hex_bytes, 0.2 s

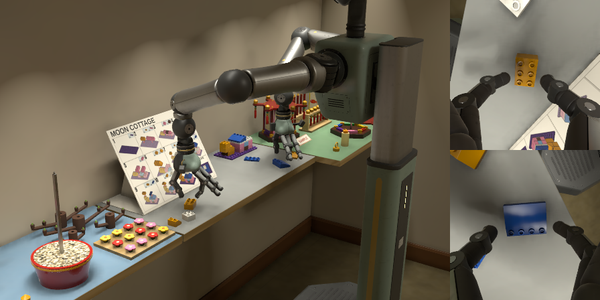R 234 770 2254, 1 100 -1, 43 -1 -90, 70, tips 0 -45 145, 23 102 129, 0 43 147, -23 102 129. L -117 771 1833, 6 100 -2, -98 6 19, 37, tips 0 29 145, 23 -103 129, 0 -26 146, -23 -103 129. Base. Camera 1603, 0 32 95, 100 0 0

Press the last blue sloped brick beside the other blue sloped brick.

7E481089C8077F5803715800800800800800800800800800800800800800800800800800800B4A800800800800800800800800800800800800800800800
